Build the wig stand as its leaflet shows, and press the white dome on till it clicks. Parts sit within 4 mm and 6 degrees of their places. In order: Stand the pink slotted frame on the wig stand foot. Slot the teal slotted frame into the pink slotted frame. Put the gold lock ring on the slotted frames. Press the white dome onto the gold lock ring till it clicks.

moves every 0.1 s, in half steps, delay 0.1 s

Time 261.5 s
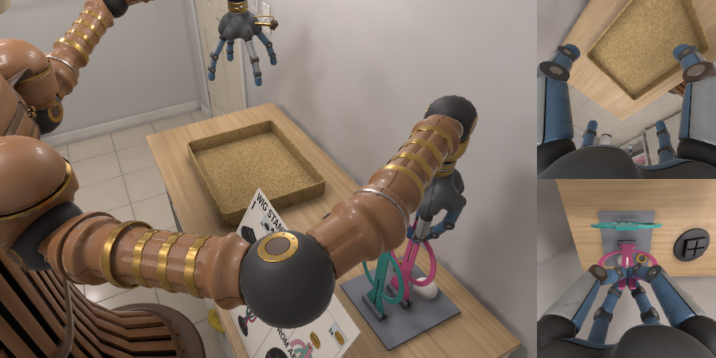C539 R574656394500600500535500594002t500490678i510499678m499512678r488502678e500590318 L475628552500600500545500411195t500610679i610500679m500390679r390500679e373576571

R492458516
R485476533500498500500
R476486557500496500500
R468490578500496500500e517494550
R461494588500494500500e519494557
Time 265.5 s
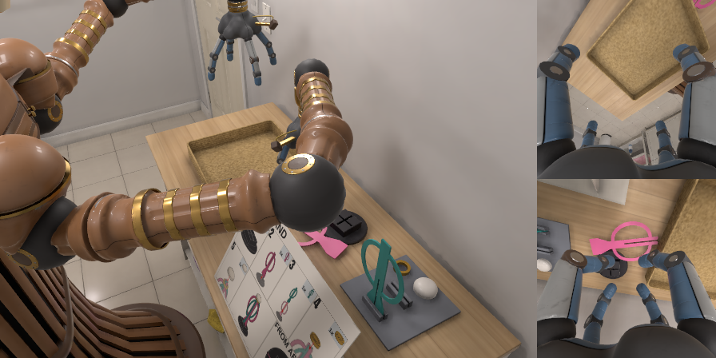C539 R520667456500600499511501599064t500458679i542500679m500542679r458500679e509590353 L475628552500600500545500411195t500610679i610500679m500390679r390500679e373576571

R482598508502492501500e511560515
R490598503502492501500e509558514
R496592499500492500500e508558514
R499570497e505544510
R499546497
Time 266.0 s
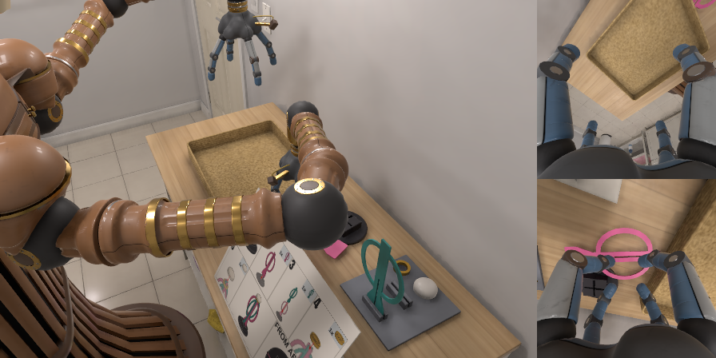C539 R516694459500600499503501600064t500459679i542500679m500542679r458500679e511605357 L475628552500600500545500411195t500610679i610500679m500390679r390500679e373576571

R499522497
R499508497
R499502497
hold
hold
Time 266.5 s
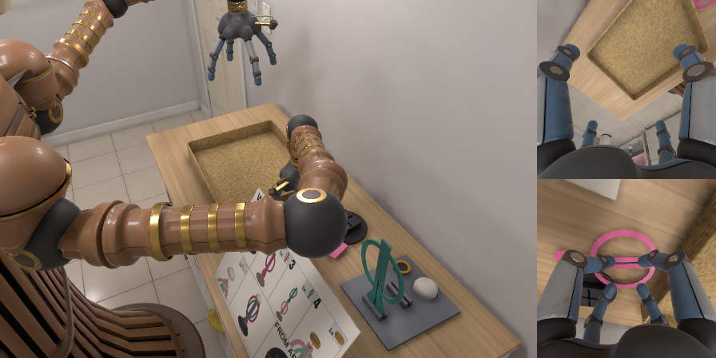C539 R516701459500600499503501600064t500459679i542500679m500542679r458500679e512609357 L475628552500600500545500411195t500610679i610500679m500390679r390500679e373576571

hold
hold
hold
R500498496
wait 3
R500512496i499500500m500499500r502500499
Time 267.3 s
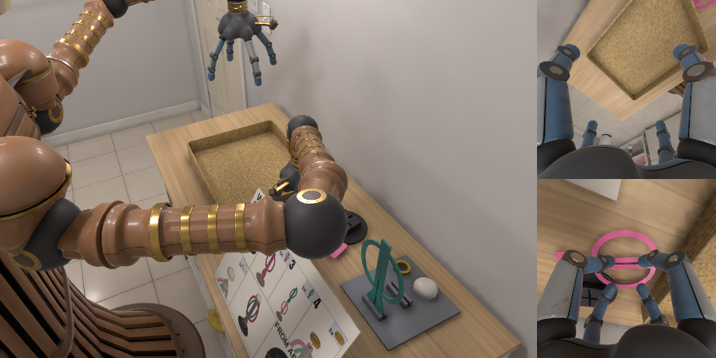C539 R516701459500600499503501600064t500459679i542500679m500542679r458500679e512609357 L475628552500600500545500411195t500610679i610500679m500390679r390500679e373576571

R500526494t500504499i494500498m500494498r507500498
R503536493t500502500i498500500m500498500r502500500
R502538494i497500499m500497499r503500499
R500530496t500504499i494500498m500494498r506500498e501520503
R499522497t500499501i501500501m500501501r498500501e500510504
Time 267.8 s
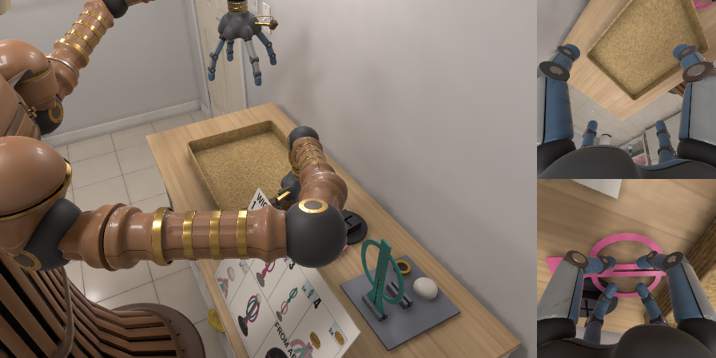C539 R517710458500600499503501600058t500461678i538500678m500539678r462500678e512614356 L475628552500600500545500411195t500610679i610500679m500390679r390500679e373576571

R499518497
R498516499
R499508497t500499500
Rr499500500
Rt500506500i495500500m500495500r505500500
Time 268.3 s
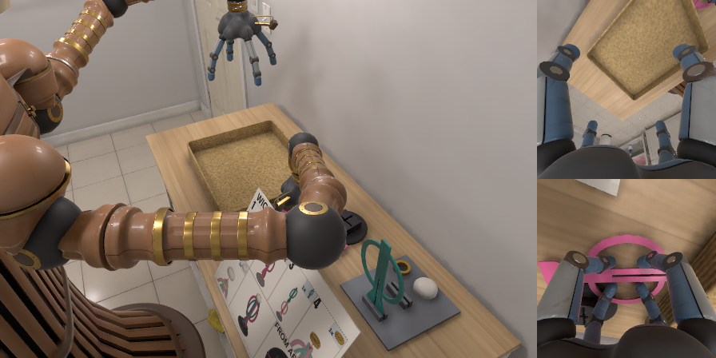C539 R517714458500600500503500600059t500460679i539500679m500539679r461500679e512616357 L475628552500600500545500411195t500610679i610500679m500390679r390500679e373576571

Rt500505500
R499502497t500505500i495500500
Rt500506500i495500500m500495500r505500500
Ri495500500m500495500r505500500
Rt500505500i495500500m500495500r505500500
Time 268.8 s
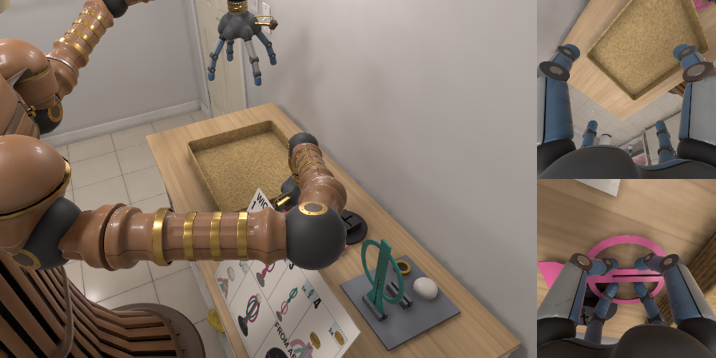C539 R517713457500600500503500600047t500467679i533500679m500534679r466500679e512616357 L475628552500600500545500411195t500610679i610500679m500390679r390500679e373576571

Rt500500499i495500500m499500500r502500500
Rt500503499i498500499m500498499r503500499
Rt500506497i494500497m500493497r507500497
Rt500509497i490500495m501488495r512500495
R499500497t500509496i489501495m501487495r513500494
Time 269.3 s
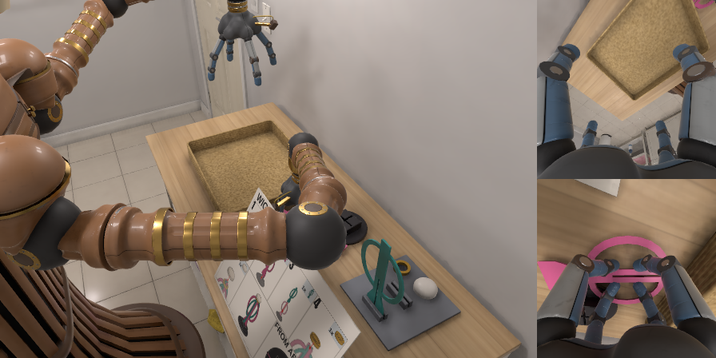C539 R517714457500600500503500600042t500470679i529499678m499532679r469500679e512616357 L475628552500600500545500411195t500610679i610500679m500390679r390500679e373576571

R498498495500504500500r512499495
R498496493502510501500m502490496r511497495
R499496491502514501500i492503496
R500496489500516500500
R498498489500516500500
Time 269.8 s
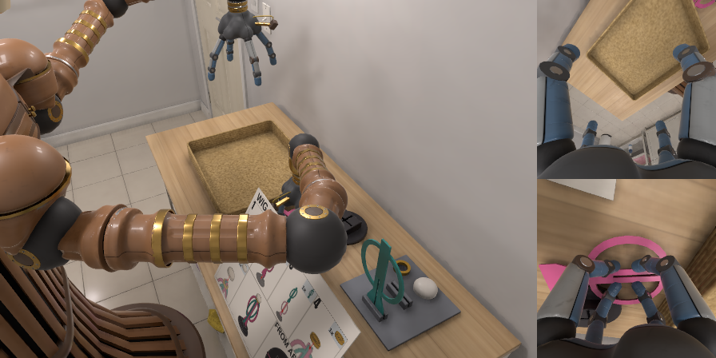C539 R517713456500600500511500599038t500471678i527498677m499529678r471502678e512616355 L475628552500600500545500411195t500610679i610500679m500390679r390500679e373576571

R497498490501516498500i493504497r510495495
R499498491501516498500e500498500
R500498489500516500500e500498500
R500500489500516500500i494505498r510494496e500500500
R500500489500516500500
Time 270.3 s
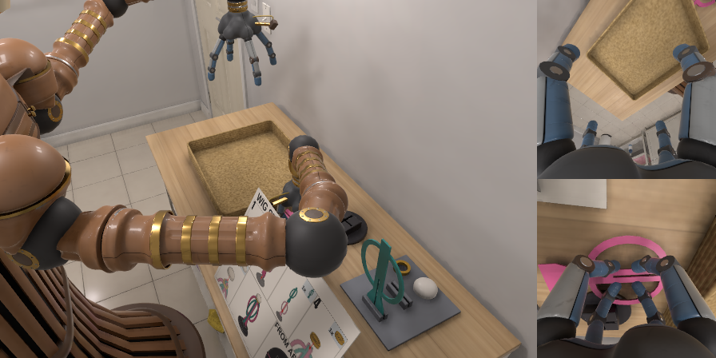C539 R517713454500600500527500596038t500471678i527498677m499529678r471502678e512615353 L475628552500600500545500411195t500610679i610500679m500390679r390500679e373576571

R499500491500512500500
R498502493500506500500
Ri494505498m504491496r511493495
hold
hold
R499500497501502498500
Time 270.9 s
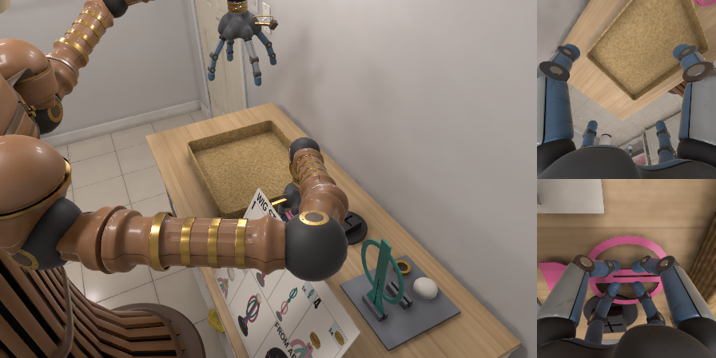C539 R517714452499600500534500594039t500471678i527499677m498529678r470501678e511615351 L475628552500600500545500411195t500610679i610500679m500390679r390500679e373576571

hold
R499500497498500499500
R498500499
hold
Rt500504499i497503499m502495498r506496498
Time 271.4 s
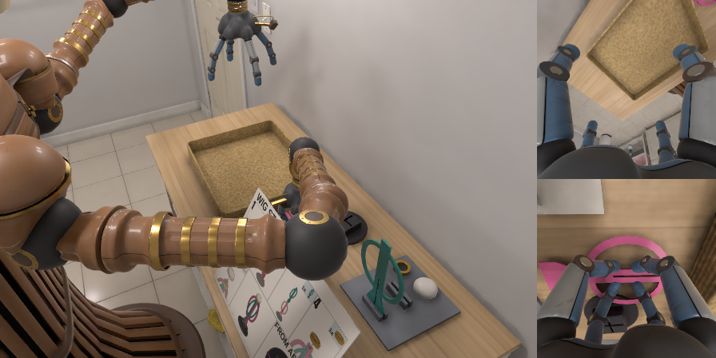C539 R517714452500600500535501594039t500471678i527499677m498529678r470501678e511615352 L475628552500600500545500411195t500610679i610500679m500390679r390500679e373576571

Rt500501500i499500500m500500501r501500500
Rt500499500i501500500m500501500r499500500
Rt500498500i502500500m500502500r498500500
Rt500498499i503501500m501502499r498499499
Rt500497499i504501500m501503499r497499499
Rt500492500i510501501m502508500r492499500
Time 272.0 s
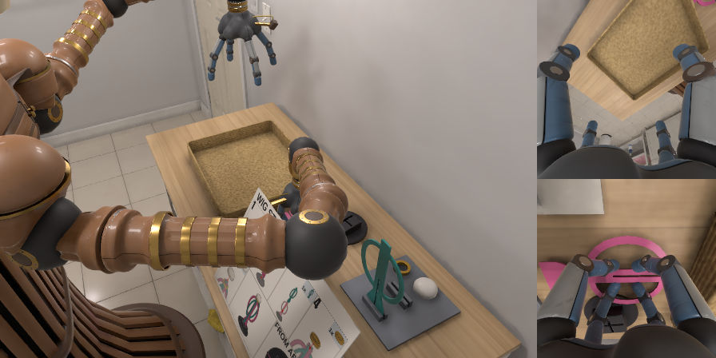C539 R517714452500600499535501594043t500469679i528498677m498531678r468502678e511615352 L475628552500600500545500411195t500610679i610500679m500390679r390500679e373576571

Rt500491501i511502502m502509501r491499501
R499498497t500492501i508501501m501506501r494499501
Rt500494501i503501501m501504501
R499492497t500497500i502500500r498499500
R498480499t500499500r499500500
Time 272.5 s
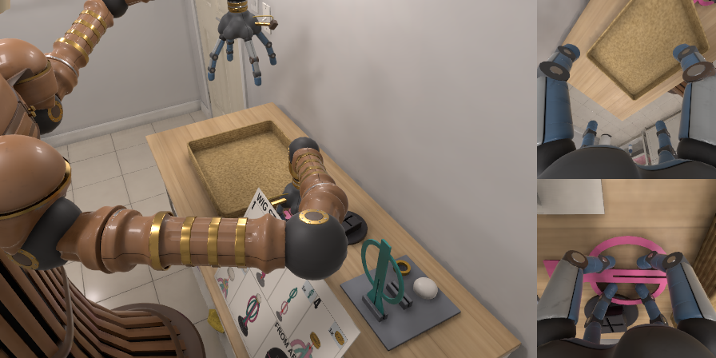C539 R517714452500600499535500594060t500459679i539500678m500539678r460500679e511615352 L475628552500600500545500411195t500610679i610500679m500390679r390500679e373576571

R498462499502502501500t500502500i501500500m500500501r500500501
R498444499502506501500r501500500
R497440501500514500500t500502500m500499500e499470502
R497452503498522499500e500472511
R494464509500526500500e500482511
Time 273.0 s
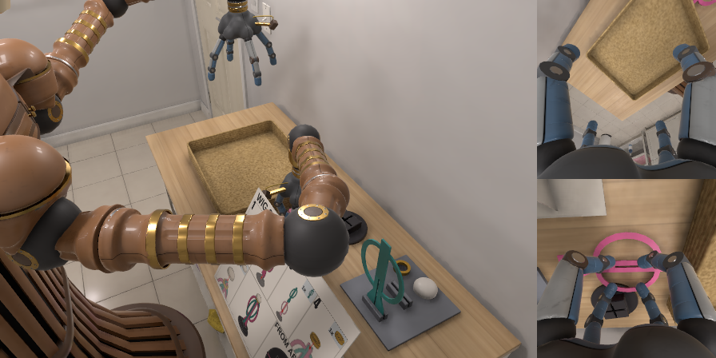C539 R517703452500600500540500592061t500460679i540500679m500540679r460500679e511609350 L475628552500600500545500411195t500610679i610500679m500390679r390500679e373576571

R494470509500526500500e500486511
R494472510500524500500e500488515
R493472512500522500500e501490520
R492476514500522500500e501492520
R491482518500522500500e501492520
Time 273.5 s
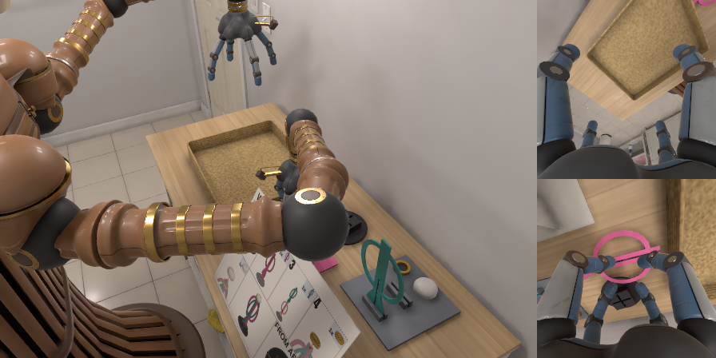C539 R515694456500600500561500579060t500460679i540500679m500540679r460500679e511604353 L475628552500600500545500411195t500610679i610500679m500390679r390500679e373576571

R490486520500522500500
R488488521500524500500
R486490525500524500500
R487492527502524501500
R486494529502526501500
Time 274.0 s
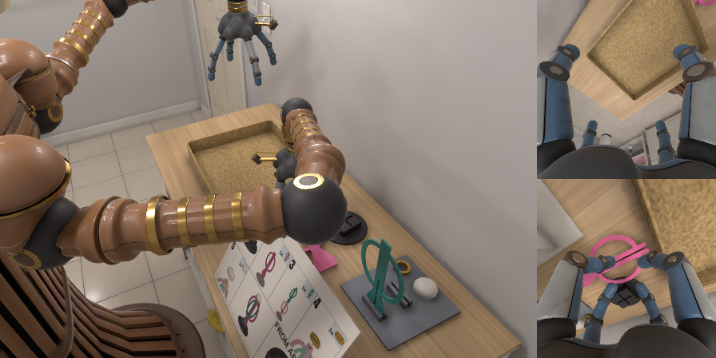C539 R513690462500600499577500563060t500460679i540500679m500540679r460500679e511602359 L475628552500600500545500411195t500610679i610500679m500390679r390500679e373576571

R484498530500530500500e500498539
R483500532500526500500e499498540
R484498530500516500500e499502536
R488498521500508500500
hold
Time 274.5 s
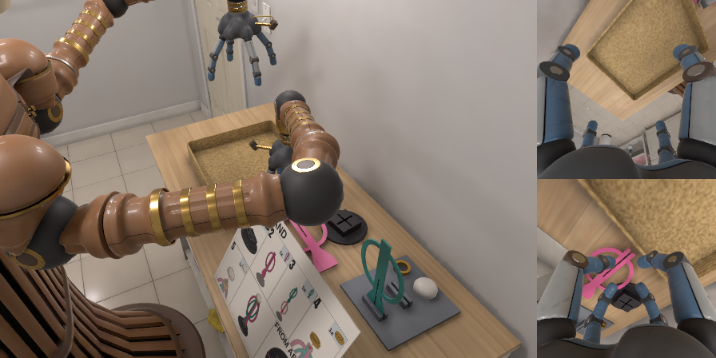C539 R509690471500600499590501544060t500460679i540500679m500540679r460500679e511601368 L475628552500600500545500411195t500610679i610500679m500390679r390500679e373576571

R498498499
hold
hold
Rt500497501i505500502m500504501r494500502
Rt500480505i522500505m500520505r478500505
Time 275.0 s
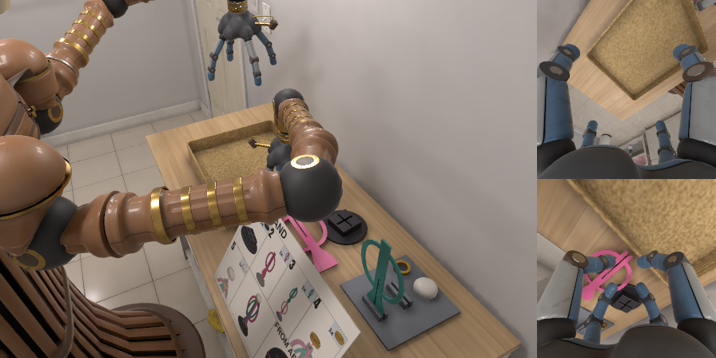C539 R508690472500600499590500543060t500460679i540500679m500540679r460500679e511601369 L475628552500600500545500411195t500610679i610500679m500390679r390500679e373576571

Rt500460506i571500499m500545505r429500499
Rt500442500i584500489m500558500r416500489
Rt500451495i572500481m500552495r428500481
Rt500470494i538500482
Rt500487496i516500490m500514496r483500489
